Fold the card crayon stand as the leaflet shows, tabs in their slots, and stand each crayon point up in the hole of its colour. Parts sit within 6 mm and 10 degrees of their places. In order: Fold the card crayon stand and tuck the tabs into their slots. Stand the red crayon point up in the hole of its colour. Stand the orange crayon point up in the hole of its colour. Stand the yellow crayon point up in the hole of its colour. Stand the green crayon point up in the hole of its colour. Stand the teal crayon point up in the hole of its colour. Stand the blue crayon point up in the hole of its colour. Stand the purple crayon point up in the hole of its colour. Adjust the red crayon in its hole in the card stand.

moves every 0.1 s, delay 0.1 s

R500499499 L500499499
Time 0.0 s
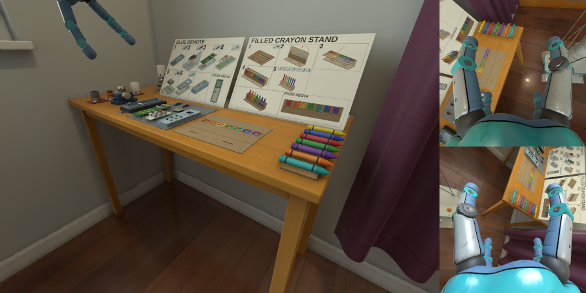C527 R571492270451560563578498563126t500427623i572500623m500572623r428500623e634502190 L456495343576565490520462410126t500573623i573500623m500427623r427500623e379500300 E522527

E490505
E466516
E432532
E402546
E384555
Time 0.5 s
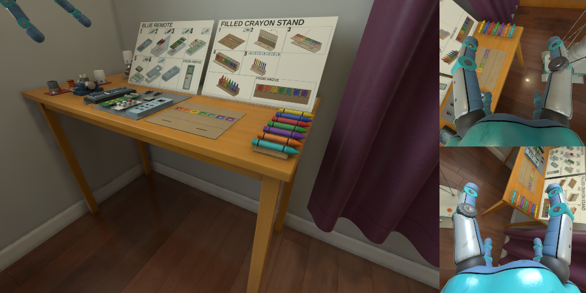C531 R564491278443561556569498572126t500427623i572500623m500572623r428500623e638500207 L442494337576565499531462413126t500573623i573500623m500427623r427500623e371498285 E515530

E384555
E402547
E435531
hold
hold
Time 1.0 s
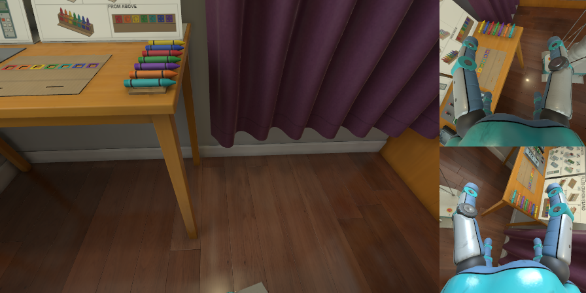C546 R524484308422561516519498598126t500427623i572500623m500572623r428500623e624493288 L389487290564565541574462444126t500573623i573500623m500427623r427500623e358491207 E482546

hold
hold
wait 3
R500496499e502494499 L500495499
R500490499e505483497 L500489499e500489498
R500482499e507473496 L500482499e500480497
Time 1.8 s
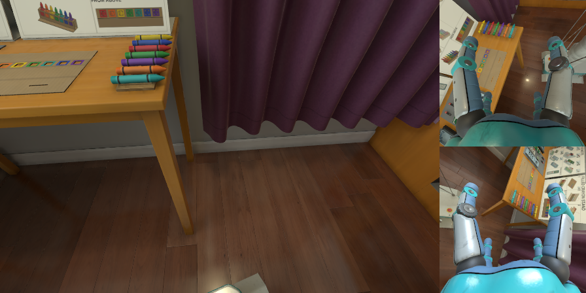C547 R522483308422560514516498599126t500427623i572500623m500572623r428500623e623492292 L387487287563565543575462446126t500573623i573500623m500427623r427500623e359490203 E480547

R500477499e506468496 L500477499e500475497
R500473499e505466497 L500473499e500473499
R500471499e505465498 L500471500e499473500
R501476499e504472497 L500476500e500477499
R501479499e503476497 L500480499e500479498
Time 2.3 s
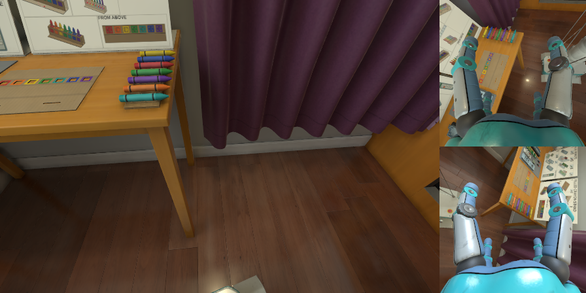C547 R521482308422560514516498599126t500427623i572500623m500572623r428500623e625485290 L387485287563565543575462446126t500573623i573500623m500427623r427500623e358488203 E480547

R500481499e502477497 L501481499e500480498
R500479500e502476498 L500479499e500480499
R500480500e503476498 L500480500e500480499
R500482499e503478497 L500482500e500482499
R500484499e503479496 L501484499e501483498
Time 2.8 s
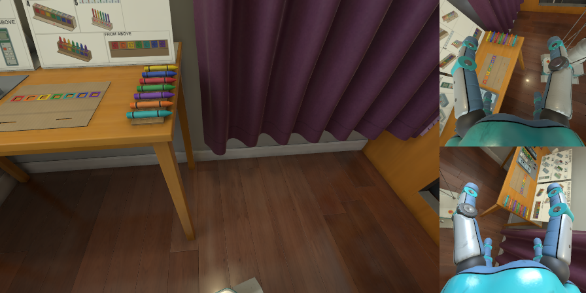C547 R522482308422561514516498599126t500427623i572500623m500572623r428500623e627483289 L387485287563565543575462446126t500573623i573500623m500427623r427500623e358487202 E480547

R500489500e504481495 L501489499e501485496
Re503489497
hold
hold
hold
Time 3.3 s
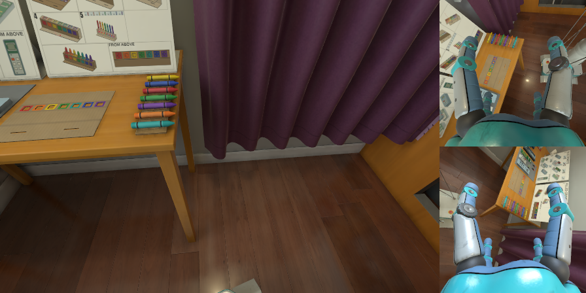C547 R521485309422561514516498599126t500427623i572500623m500572623r428500623e628482288 L387488287563565543575462446126t500573623i573500623m500427623r427500623e359489202 E480547

hold
R501501499502498500500 L506498503500498496500
R502506500504495499500 L513499508499496490500
R504512501507491499500 L522500513497494482500
R505518502509487499500 L530499518496491475500
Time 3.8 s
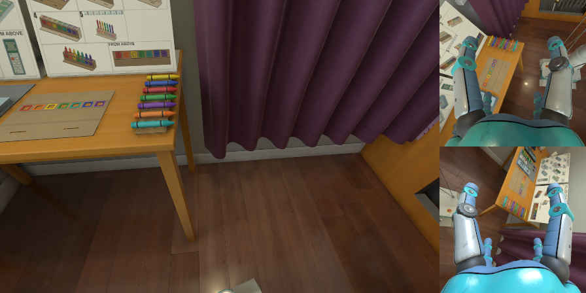C547 R522485309422561513512495599126t500427623i572500623m500572623r428500623e628483287 L390487289566560544574456449126t500573623i573500623m500427623r427500623e359490203 E480547

R507523502512485499500 L536499521494488468500
R508526501514483499500 L538497521493487464500
R509527499515482500500 L534495519491488462500
R509528498515482500500 L530495518489489462500
R510529498515483501500 L525495516487490462500
